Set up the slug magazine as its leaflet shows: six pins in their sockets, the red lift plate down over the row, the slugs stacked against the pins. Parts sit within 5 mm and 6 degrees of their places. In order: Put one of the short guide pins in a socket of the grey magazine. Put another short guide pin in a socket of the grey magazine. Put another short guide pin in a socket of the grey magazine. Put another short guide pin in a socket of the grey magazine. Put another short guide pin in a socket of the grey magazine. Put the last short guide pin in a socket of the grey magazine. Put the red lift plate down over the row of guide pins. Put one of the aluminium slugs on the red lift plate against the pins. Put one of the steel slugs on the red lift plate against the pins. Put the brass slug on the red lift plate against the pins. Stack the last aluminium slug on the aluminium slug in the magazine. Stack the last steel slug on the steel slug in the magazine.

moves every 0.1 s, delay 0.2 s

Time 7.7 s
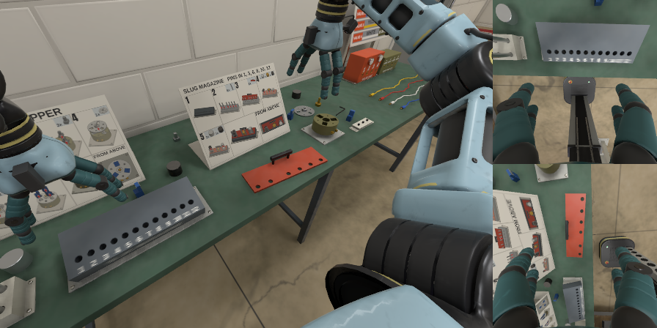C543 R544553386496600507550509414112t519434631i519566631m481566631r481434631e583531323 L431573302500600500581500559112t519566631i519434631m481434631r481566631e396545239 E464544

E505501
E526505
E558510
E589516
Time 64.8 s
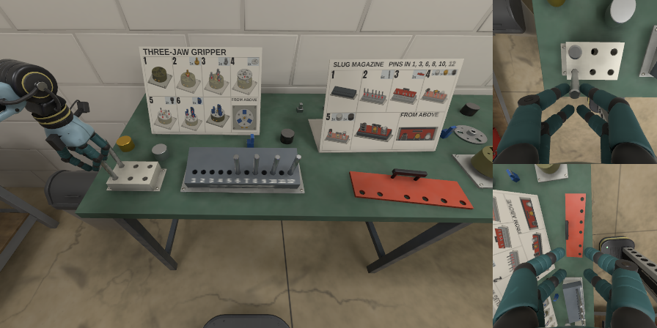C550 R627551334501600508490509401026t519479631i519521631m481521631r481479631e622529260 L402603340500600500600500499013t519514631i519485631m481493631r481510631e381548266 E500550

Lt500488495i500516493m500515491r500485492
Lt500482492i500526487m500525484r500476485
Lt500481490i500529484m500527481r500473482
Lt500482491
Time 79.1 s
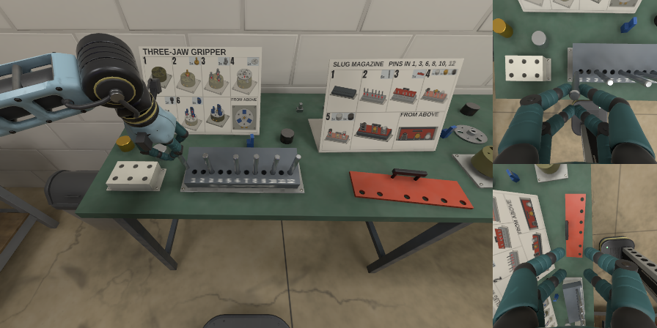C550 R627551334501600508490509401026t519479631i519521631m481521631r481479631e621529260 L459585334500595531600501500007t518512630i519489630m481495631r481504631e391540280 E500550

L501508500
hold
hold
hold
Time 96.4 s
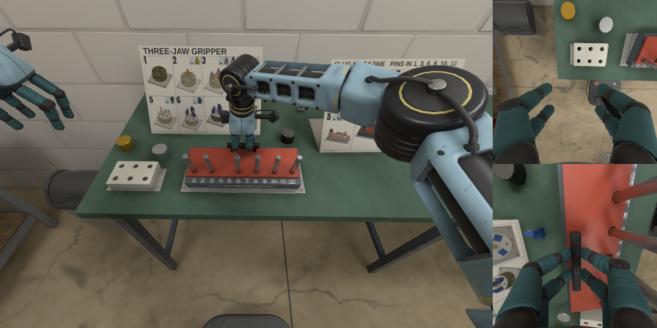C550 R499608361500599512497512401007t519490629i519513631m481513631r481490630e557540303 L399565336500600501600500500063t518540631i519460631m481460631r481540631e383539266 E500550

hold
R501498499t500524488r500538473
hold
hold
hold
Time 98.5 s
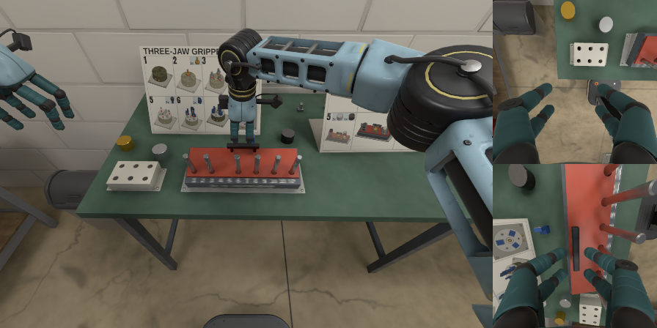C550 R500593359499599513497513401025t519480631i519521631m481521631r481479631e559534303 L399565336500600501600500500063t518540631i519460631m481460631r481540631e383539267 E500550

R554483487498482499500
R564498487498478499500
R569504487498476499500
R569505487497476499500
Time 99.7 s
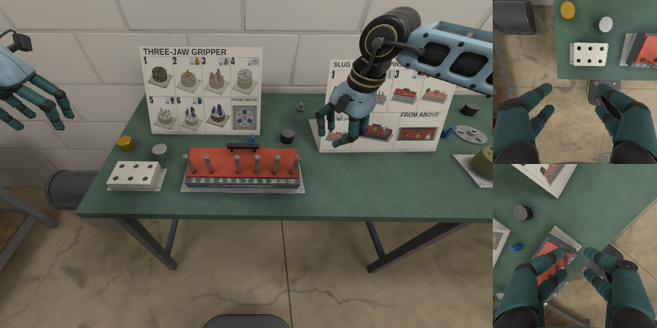C550 R558585347495600506564508423025t519480631i519521631m481521631r481479631e607533284 L399565337500600501600500500063t518540631i519460631m481460631r481540631e383539267 E500550

R568506486498475497500
R568506486499475497500
R568507486499476498500
R568507487499476498500e514507476
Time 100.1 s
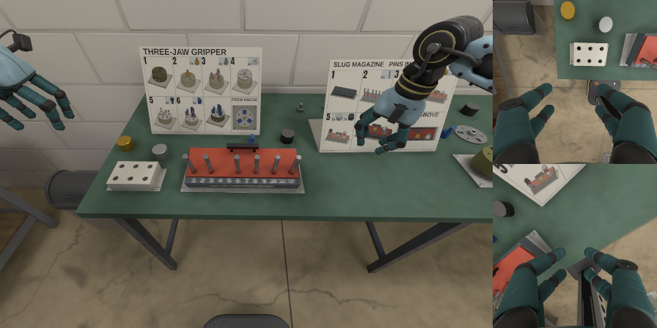C550 R581587343495600503583506445025t519480631i519521631m481521631r481479631e617538274 L399565337500600501600500500063t518540631i519460631m481460631r481540631e383539267 E500550

R568507487499476497500
R568506487499476497500
R567506487499476497500
R561506488499478498500
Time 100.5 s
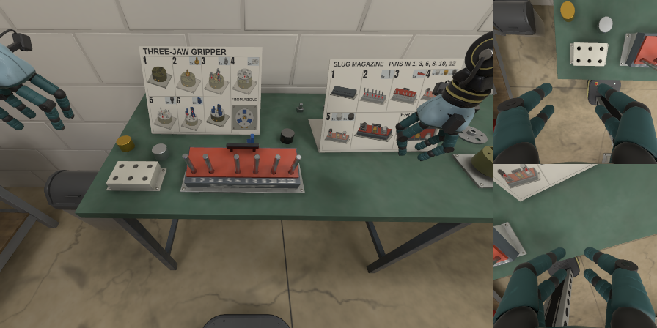C550 R604589339497600501595504470025t519480631i519521631m481521631r481479631e623541265 L399565337500600501600500500063t518540631i519460631m481460631r481540631e383539267 E500550

R552505489500482498500
R537504492500487498500
R523502495500492498500
R511500497
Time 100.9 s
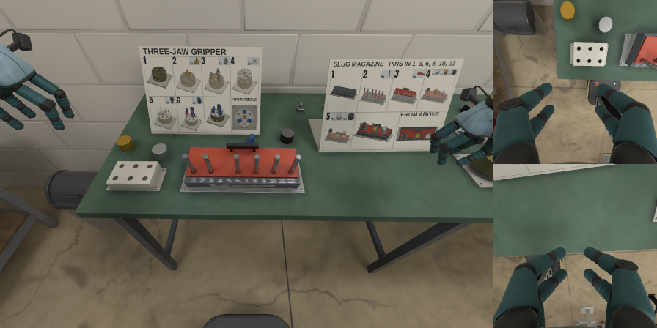C550 R625591335498600500600502496025t519480631i519521631m481521631r481479631e625544259 L399565337500600501600500500063t518540631i519460631m481460631r481540631e382539267 E500550

hold
hold
hold
hold
hold
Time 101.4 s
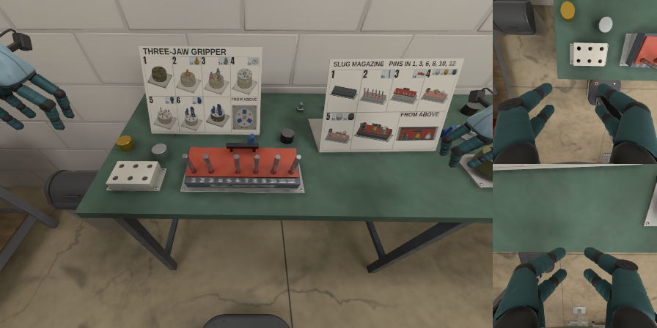C550 R628592335499600500600501499025t519480631i519521631m481521631r481479631e626544258 L399565337500600501600500500063t518540631i519460631m481460631r481540631e383539267 E500550

hold
R498500499
hold
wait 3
B502498500
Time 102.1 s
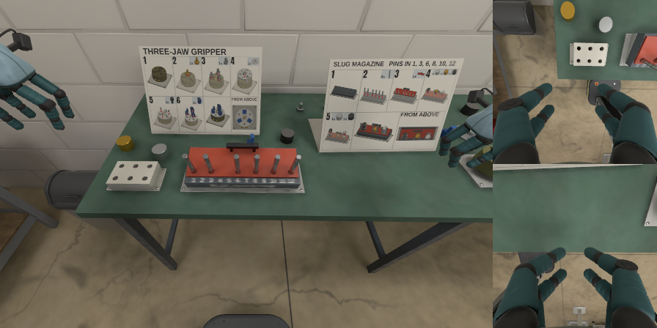C550 R628592335499600500600501499025t519480631i519521631m481521631r481479631e626544258 L399565337500600501600500500063t518540631i519460631m481460631r481540631e383539267 E500550

B507493500
R501500500 B513486500
B519479499
B525473499
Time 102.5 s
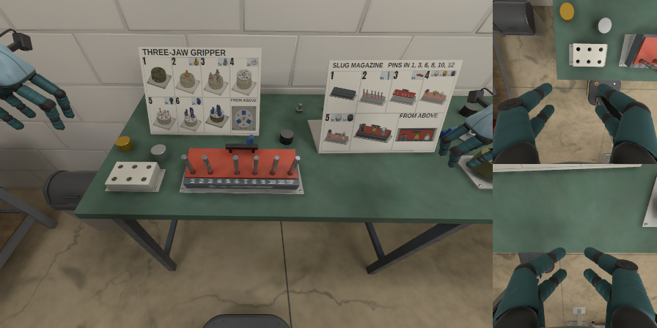C549 R628591335500600500600500499025t519480631i519521631m481521631r481479631e626545259 L399565337500600501600500500063t518540631i519460631m481460631r481540631e383539268 E500550

B530468499
B534464499
B538459499
B542455499
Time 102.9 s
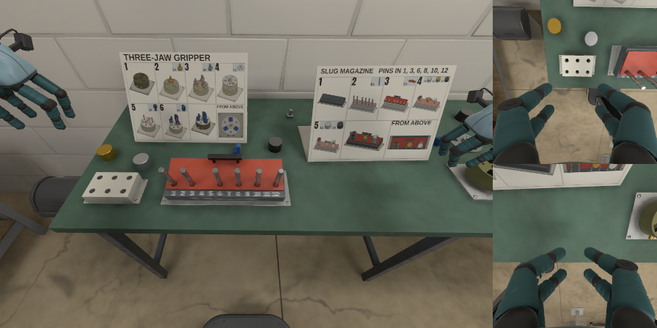C550 R628592335499600500600501499025t519480631i519521631m481521631r481479631e624544257 L399565337500600501600500500063t518540631i519460631m481460631r481540631e381539266 E500550

B545453499
B547451499
B548449498
B548448498
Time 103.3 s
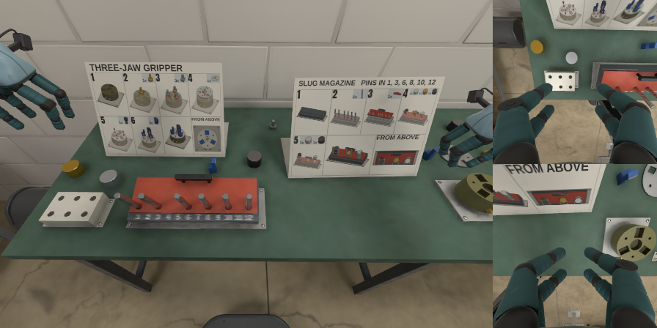C550 R628592335499600500600501499025t519480631i519521631m481521631r481479631e623544256 L399565337500600501600500500063t518540631i519460631m481460631r481540631e380539265 E500550

B548448499
B547449499
B546452499
B543454499
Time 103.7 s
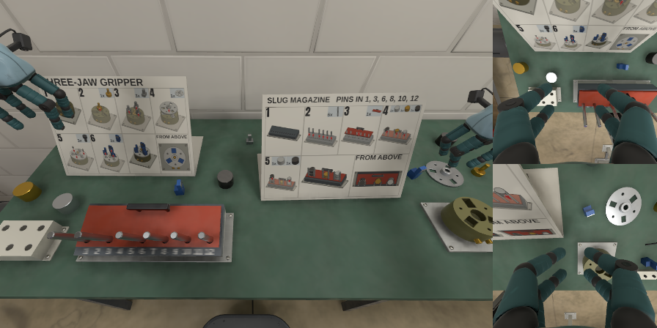C550 R628592335499600500600501499025t519480631i519521631m481521631r481479631e623544256 L399565337500600501600500500063t518540631i519460631m481460631r481540631e380539264 E500550

B540457499
B536462499
B532467499
B527471499
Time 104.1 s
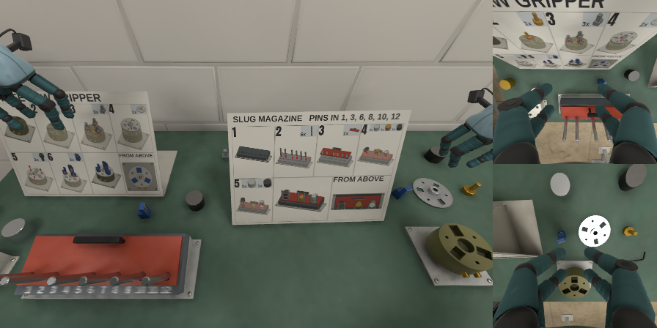C550 R628592334499600500600501499025t519480631i519521631m481521631r481479631e623544256 L399565336500600500600500500063t518540631i519460631m481460631r481540631e380539264 E500550

B521477499
B516483499
B510490500
B504496500
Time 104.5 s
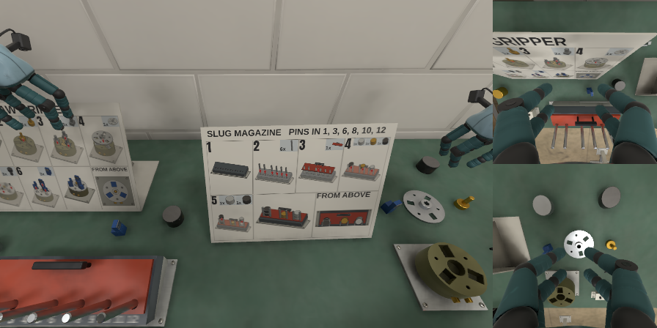C550 R627592334499600500600501499025t519480631i519521631m481521631r481479631e624544256 L398565336500600500600500500063t518540631i519460631m481460631r481540631e381539265 E500550

hold
hold
hold
hold
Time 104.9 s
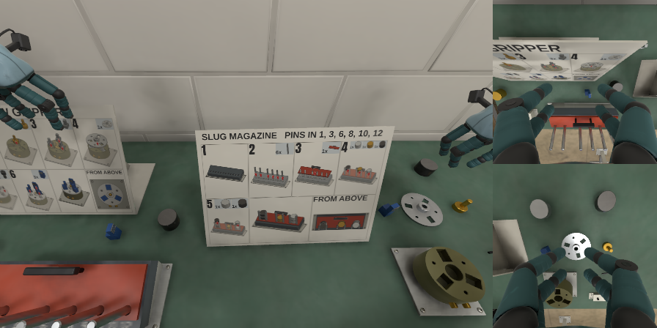C550 R628592334499600500600501499025t519480631i519521631m481521631r481479631e626544258 L398565336500600501600500500063t518540631i519460631m481460631r481540631e382539267 E500550

hold
hold
hold
hold
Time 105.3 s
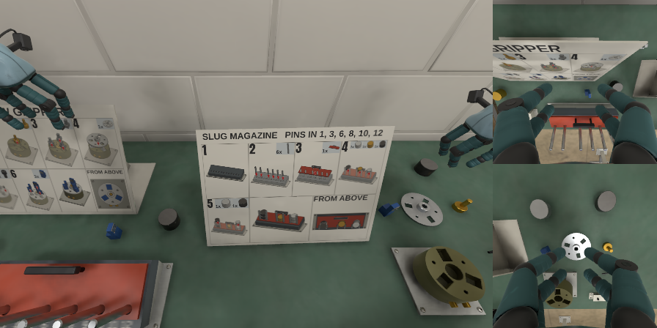C550 R628592335499600500600501499025t519480631i519521631m481521631r481479631e625544258 L399565337500600500600500500063t518540631i519460631m481460631r481540631e382539267 E500550

R490506506t500487500i500512500m500512500r500488500
R481513514t500480500i500519500m500519500r500481500
R468522524t500483500
R460527530500499500500r500489500
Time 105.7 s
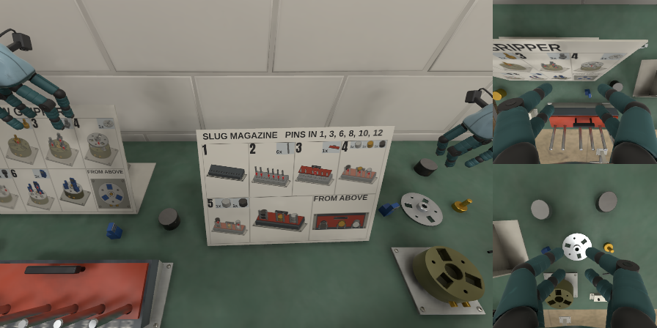C550 R626593336499600500600501499037t519473631i519526631m481526631r481474631e625544259 L399565337500600501600500500063t518540631i519460631m481460631r481540631e383539267 E500550

R456532533
R457534532501499500500
R467534524
R478531515
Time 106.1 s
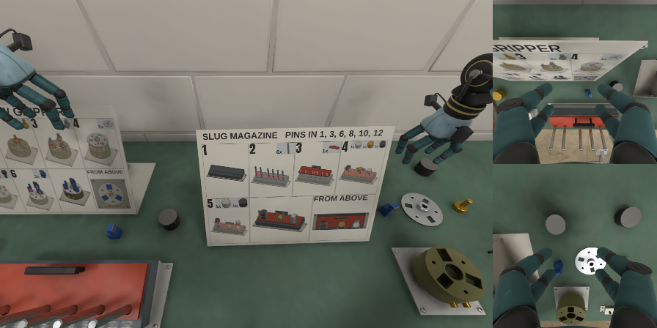C550 R613602346500600499600500500063t519460631i519539631m481540631r481461631e621544268 L399565337500600501600500500063t518540631i519460631m481460631r481540631e383539267 E500550

R490523506
R496514501501500500500
R500506499
R500502499
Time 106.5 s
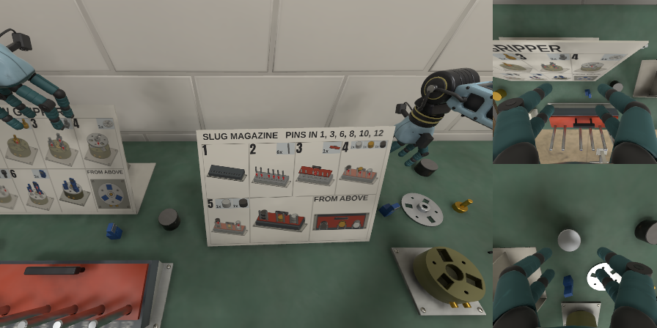C550 R606612352500600499600500501063t519460631i519540631m481540631r481460631e617547276 L399565336500600501600500500063t518540631i519460631m481460631r481540631e383539267 E500550

hold
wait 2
R496510497
R493521495
R492530494
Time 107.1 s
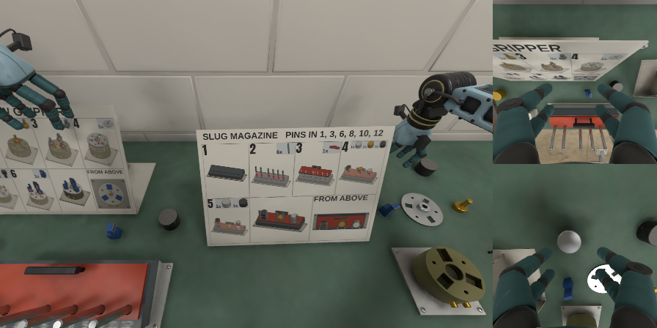C550 R606613352500600500600500501063t519460631i519540631m481540631r481460631e617547276 L399565337500600501600500500063t518540631i519460631m481460631r481540631e383539267 E500550

R492532495
R495530497e498507505
R497525498e497506505
R499517499501500500500e497503504
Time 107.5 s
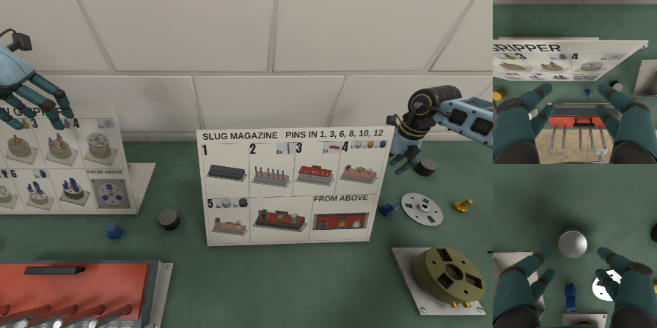C550 R604622351500600500600500500063t519460631i519540631m481540631r481460631e617550277 L399565337500600501600500500063t518540631i519460631m481460631r481540631e383539267 E500550

R500511498
R500505499
hold
hold
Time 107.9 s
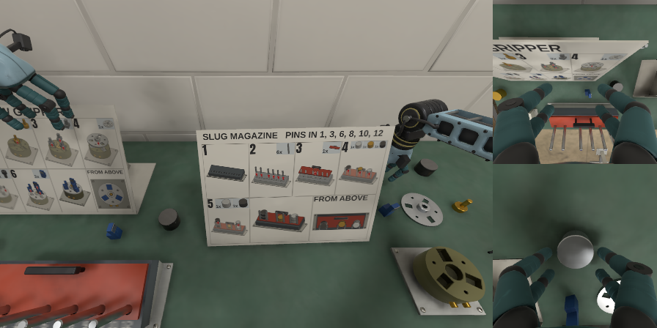C550 R603629350500600500600500501063t519460631i519540631m481540631r481460631e616551278 L399565337500600501600500500063t518540631i519460631m481460631r481540631e383539267 E500550

hold
Rt500505500i500495500m500495500r500505500
hold
Rt500505500i500495500m500495500r500505500
Rt500505500i500495500m500495500r500505500
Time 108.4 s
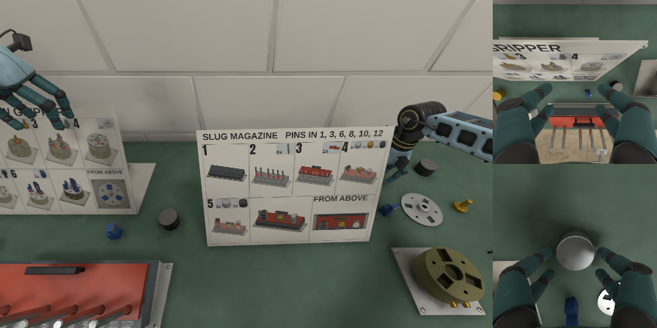C550 R603630350500600500600500501062t519461631i519539631m481539631r481461631e616552278 L399565337500600501600500500063t518540631i519460631m481460631r481540631e383539267 E500550

Rt500505500i500495500m500495500r500505500
Rt500505500i500495500m500495500r500505500
Rt500505500i500499500m500495500r500505500
Rt500501500m500495500r500505500
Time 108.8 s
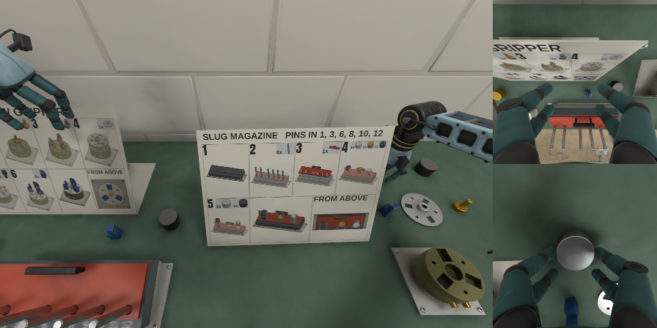C550 R603630350500600500600500501049t519468631i519533631m481533631r481467631e616552278 L399565337500600501600500500063t518540631i519460631m481460631r481540631e383539267 E500550

Rt500499500m500495500r500505500
Rt500499500m500495500r500505500
Rm500495500r500506500
Rm500495500r500506500
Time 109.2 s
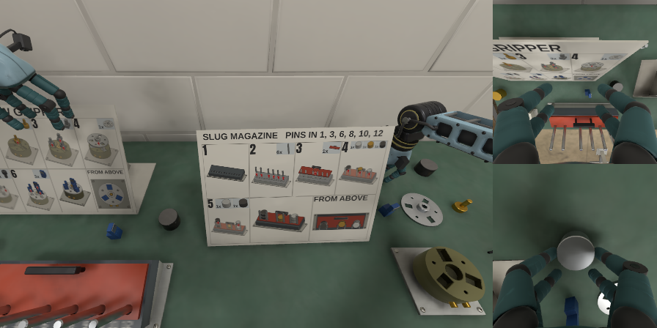C550 R603630350500600500600500501048t519469631i519533631m481528631r481472631e616552278 L399565337500600501600500500063t518540631i519460631m481460631r481540631e383539267 E500550

Rm500495500r500506500
Rm500495500r500506500
Rm500495500r500506500
Rm500495500r500506500
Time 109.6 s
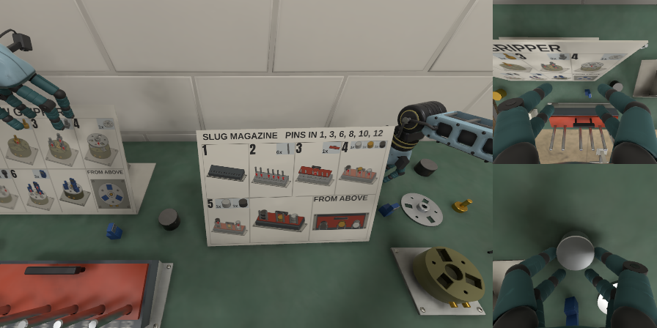C550 R603630350500600500600500501049t519469631i519533631m481522631r481479631e616552278 L399565337500600501600500500063t518540631i519460631m481460631r481540631e383539267 E500550

Rm500495500r500506500
Rm500495500r500506500
Rm500495500r500506500
Rm500495500r500506500
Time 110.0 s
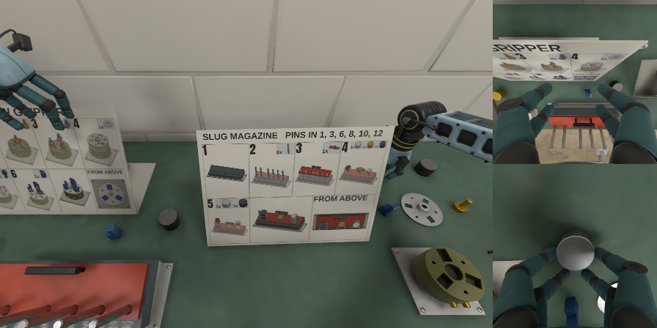C550 R603630350500600500600500501049t519469631i519533631m481517631r481486631e616552278 L399565337500600501600500500063t518540631i519460631m481460631r481540631e383539267 E500550

Rm500495500r500506500
Rm500495500r500505500
Rm500495500
Rm500495500
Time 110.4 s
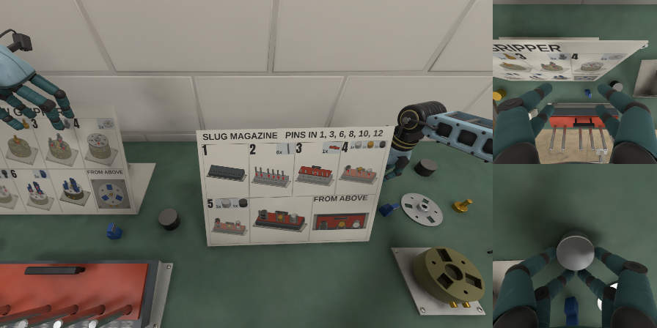C550 R603630350500600500600500501049t519469631i519533631m481511631r481492631e616552278 L399565337500600501600500500063t518540631i519460631m481460631r481540631e383539267 E500550

Rt500507498i500490498m500491496r500510495
Rt500521494i500469491m500474483r500528482
Rt500532487i500453478m500461467r500541465
Rt500535485i500449472m500459461r500543459
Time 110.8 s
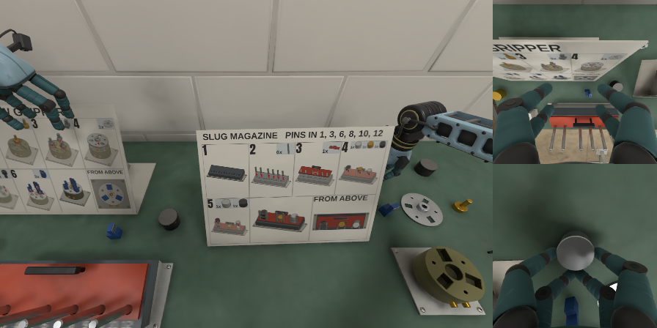C550 R603630350500600500600500501046t519470631i519532631m481507631r481495631e616552278 L399565337500600501600500500063t518540631i519460631m481460631r481540631e383539267 E500550

R500497499i500449471m500459461r500543458
R500485499
R500471499m500459462
R500457498
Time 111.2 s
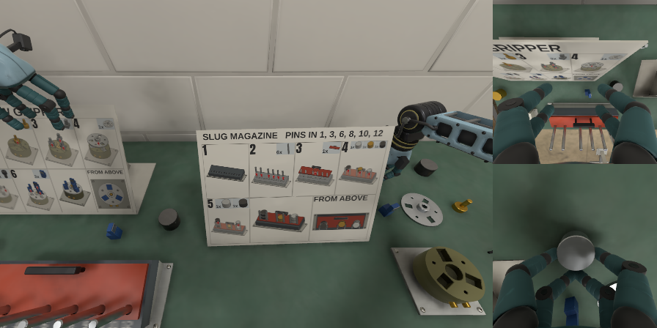C550 R603630350500600500600500501043t518472630i519531631m481505630r481497631e616552278 L399565337500600501600500500063t518540631i519460631m481460631r481540631e383539267 E500550

R499447498
R499443498
R500441499
R500441499
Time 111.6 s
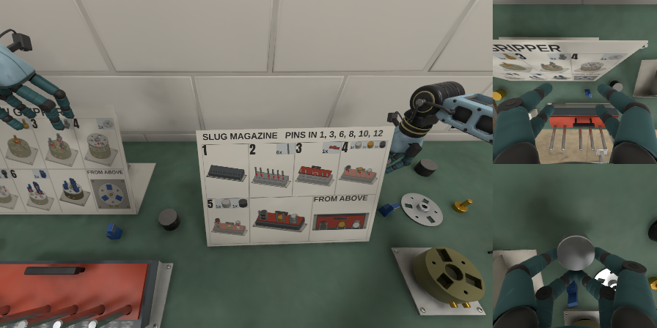C550 R603616350500600501600500500043t518472630i519531631m481505630r481497631e617548276 L399565336500600501600500500063t518540631i519460631m481460631r481540631e383539267 E500550

R500441499
R499441499
R499441499e493480504
R499441498e492480504
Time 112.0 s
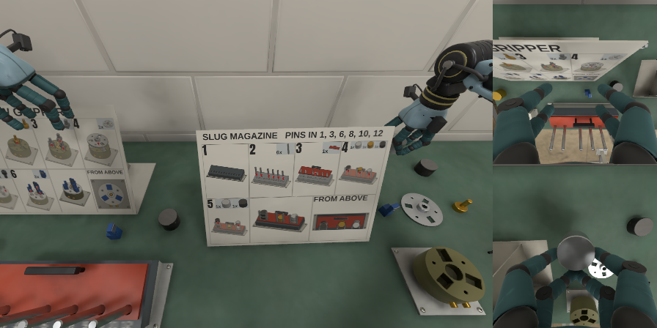C550 R603596350500600501600500500043t518472630i519531631m481505630r481497631e618543274 L399565337500600501600500500063t518540631i519460631m481460631r481540631e383539267 E500550

R499441498e490478506
R499442498
R498442498
R492443496501500499500
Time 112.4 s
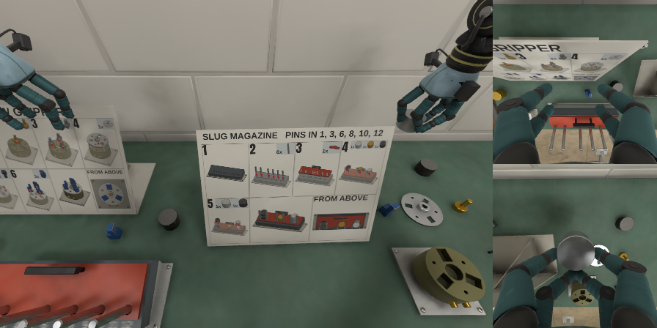C550 R603576350500600501600500500043t518472630i519531631m481505630r481497631e616536275 L399565337500600501600500500063t518540631i519460631m481460631r481540631e383539267 E500550

R482445492
R467456485502500499500
R453468479503500500500
R443483475504500500500
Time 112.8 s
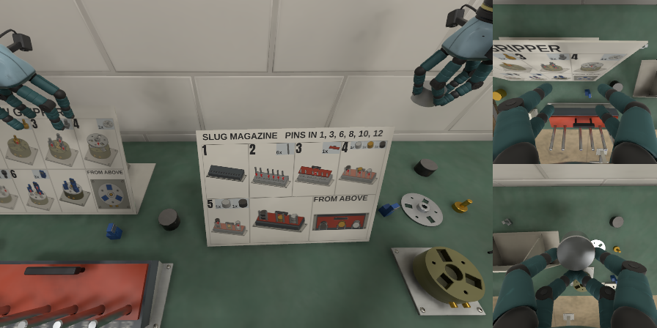C550 R599557349500600502600500500043t518472630i519531631m481505630r481497631e612529276 L399565336500600501600500500063t518540631i519460631m481460631r481540631e382539267 E500550

R437492473504500501500e500493495
R435498473504500501500e498493498
R434500472503500501500e494491501
R434500472503500501500
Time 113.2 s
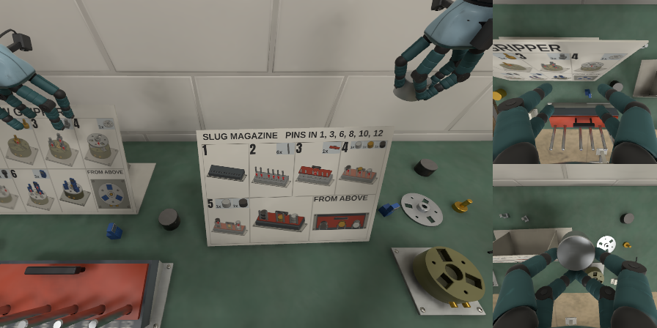C550 R580551341501600507600499500043t518472630i519531631m481505630r481497631e612526275 L399565337500600500600500500063t518540631i519460631m481460631r481540631e383539267 E500550

R434501471504500501500
R434503471504500501500
R435505472504500501500
R435509472504500501500e478486514
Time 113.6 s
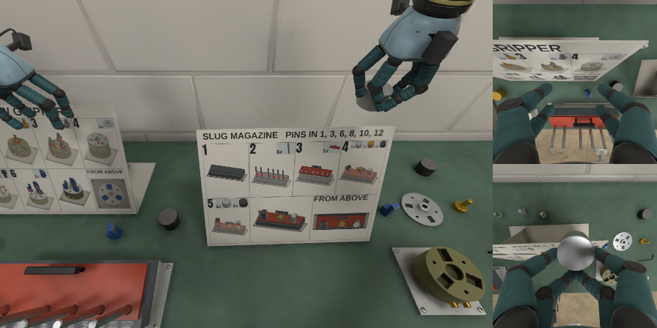C550 R558551332501599511600499500043t518472630i519531631m481505630r481497631e610523275 L399565337500600500600500500063t518540631i519460631m481460631r481540631e383539267 E500550

R436513472504500501500e475486515
R436517472504499502500e471486516
R437520473504500502500e468488518
R438522473504500501500e463488519
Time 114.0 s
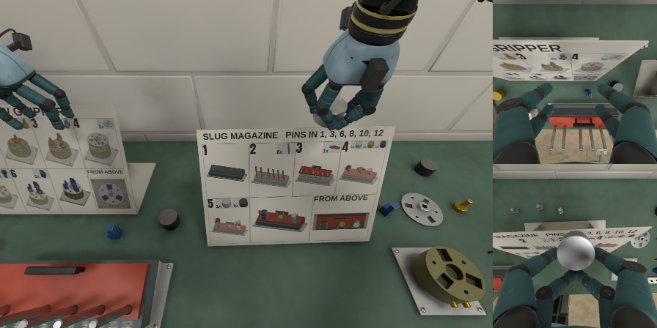C550 R536555324502599517600498500043t518472630i519531631m481505630r481497631e603518280 L399565337500600501600500500063t518540631i519460631m481460631r481540631e383539267 E500550

R439523473504500501500e458489519
R439524473503499501500e453489517
R439524473503499502500
R439524473504500502500
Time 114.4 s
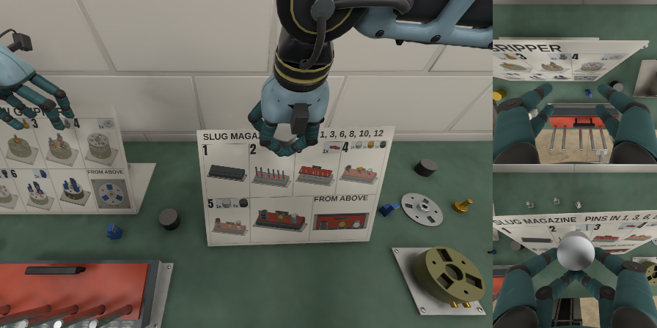C550 R515562315502598521600498500043t518472630i519531631m481505630r481497631e590514286 L399565337500600501600500500063t518540631i519460631m481460631r481540631e383539267 E500550

R440523474504500502500
R447521476504500501500
R456517479
R470512485502500502500
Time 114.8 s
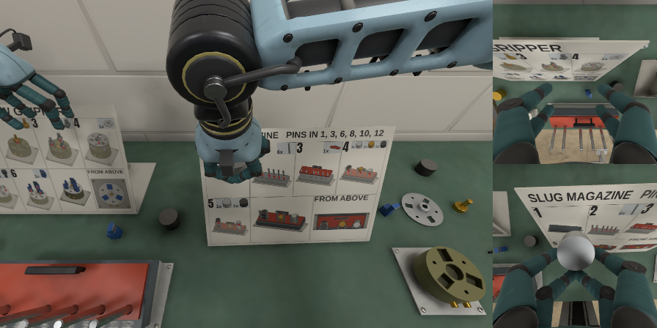C550 R494570307501597525600499500043t518472630i519531631m481505630r481497631e572510291 L399565337500600501600500500063t518540631i519460631m481460631r481540631e383539267 E500550

R482507491
hold
hold
R500499498
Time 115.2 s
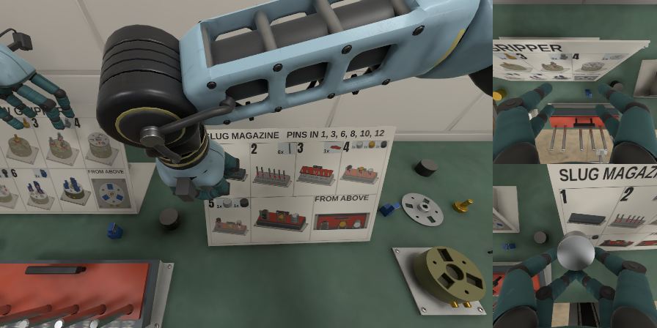C550 R484574303501596527600499500043t518472630i519531631m481505630r481497631e560510292 L399565337500600501600500500063t518540631i519460631m481460631r481540631e384539267 E500550

hold
hold
hold
hold
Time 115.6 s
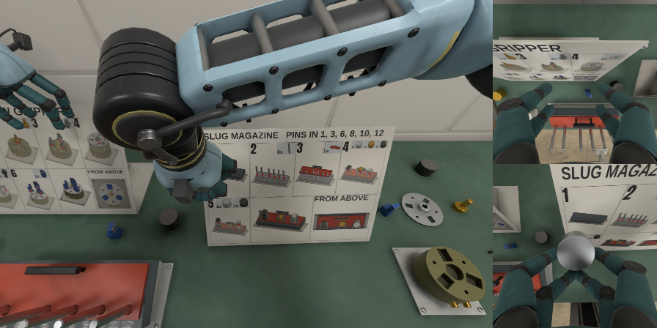C550 R483574302500596527600500500043t518472630i519531631m481505630r481497631e559510292 L399565337500600501600500500063t518540631i519460631m481460631r481540631e383539267 E500550

R502499499
R503499499501500500500
hold
Rt500533486i500449470
hold
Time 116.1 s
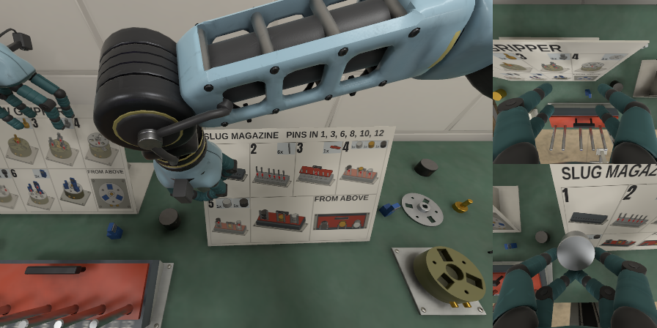C550 R483574302500596527600500500043t518472630i519531631m481505630r481497631e559510292 L399565337500600501600500500063t518540631i519460631m481460631r481540631e383539267 E500550

hold
B498502500
B491507500
B482515500
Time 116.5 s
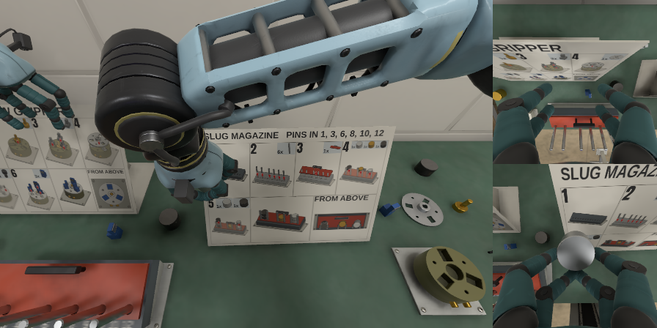C550 R484574302500596528600500500043t518472630i519531631m481505630r481497631e559510292 L399565337500600501600500500063t518540631i519460631m481460631r481540631e383539267 E500550

B472523500
B464530501
B457535501
B453539501
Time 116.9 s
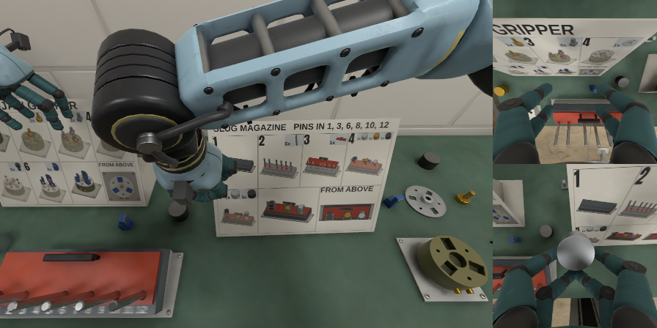C550 R483574301500596528600500500043t518472630i519531631m481505630r481497631e560510292 L399565336500600500600500500063t518540631i519460631m481460631r481540631e383539267 E500550

B451541501
B450541501
B451540500
B455537500
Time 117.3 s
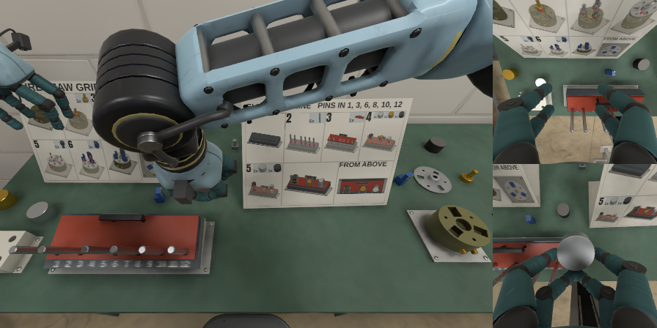C550 R484574302500596528600500500043t518472630i519531631m481505630r481497631e559510292 L399565337500600501600500500063t518540631i519460631m481460631r481540631e383539267 E500550

B460533501
B467527501
B475520500
B485512500
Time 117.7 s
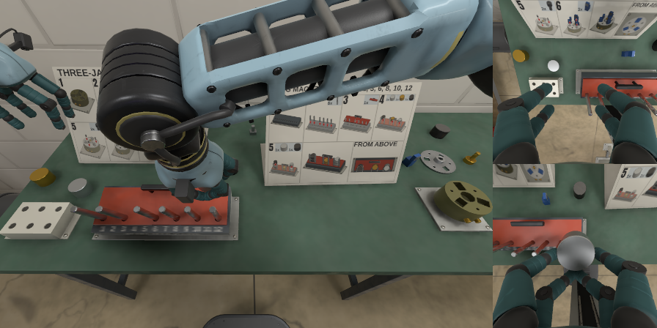C549 R484574303500596528600500500043t518472630i519531631m481505630r481497631e561510293 L399565337500600501600500500063t518540631i519460631m481460631r481540631e384539269 E500550

B494505500
hold
hold
hold
